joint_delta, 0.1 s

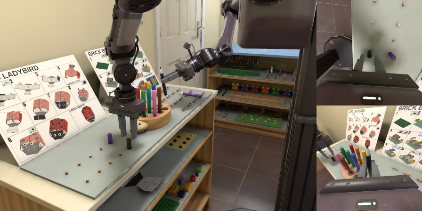R joints 56 65 -124 126 48 -24 -131, 425 -118 158, 81 45 -37, 48 -87 -1, 13. L joints 91 39 -123 97 -58 -4 45, 453 204 63, 0 0 -100, 98 -20 0, 30. Torso joints 809. Base. Camera 108 920 468, 29 -88 -36, -95 -30 -3

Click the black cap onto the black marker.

R431402495446612552428487 L472492500477518489487500 T501 B500500500
